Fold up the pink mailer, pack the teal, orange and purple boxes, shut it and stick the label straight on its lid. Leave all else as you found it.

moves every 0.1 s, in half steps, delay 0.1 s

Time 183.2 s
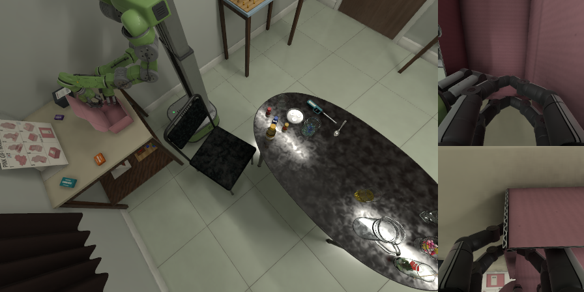C569 R262763442461587469562500421003t518490643i518509643m482509643r482490643e330721525 L257746429500600501422500438000t518503645i518493645m482495645r482504645e332700439

R496498499 L575468446506452511500t500515502i500490501m500489501r500513501
R487498498t500514493 L578470442508450510500t500517502i500485502m500484502r500517502
R480498498 L577474440508450510500t500514502r500515502
R478498499t500517491i500476487m500472483r500528484 L575480439508448510500m500491501
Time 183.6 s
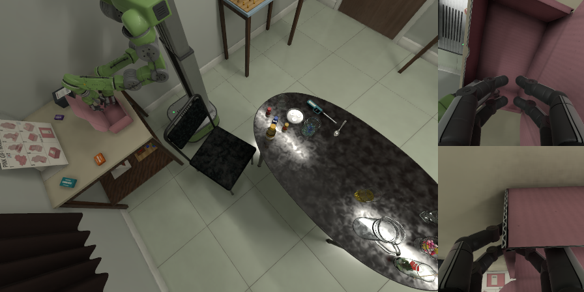C569 R261763442461587469562500421004t518490644i518510643m482510644r482490643e330721524 L271739418490599503446498416016t518517646i518485646m482485646r482515646e345702435

R481498500t500514493i500480490m500476486r500525487 L574484437508448510500i500496500
R485498501 L576486437506448511500m500499500
R492500503 L576486437506448511500
Re499498498 L576488437507450508500e554516497
